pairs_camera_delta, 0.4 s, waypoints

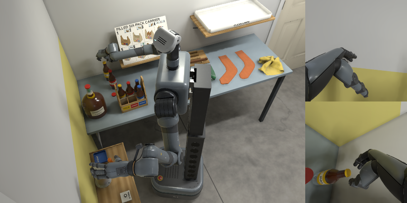R -402 -348 2045, 0 26 96, -99 -15 4, 42, tips 17 17 124, 26 76 124, 6 76 125, -13 40 66. L -214 271 1105, -60 -5 80, 79 -23 57, 96, tips 17 13 122, 29 -106 123, 6 -107 125, -18 -107 121. Base. Camera 1565, -6 -63 -77

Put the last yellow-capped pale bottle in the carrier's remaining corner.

R: position x=+0 y=+3 z=+2 rotation rx=+0.0 ry=+0.0 rz=+0.0 grip=-2 thumb thumb_x=+0 thumb_y=+3 thumb_z=+0 index index_x=+0 index_y=-2 index_z=+0 middle middle_x=+0 middle_y=-2 middle_z=+0 ring ring_x=+0 ring_y=+0 ring_z=+0 | L: position x=+0 y=+0 z=+0 | base forward=+0 left=+0 turn_left=+0.0
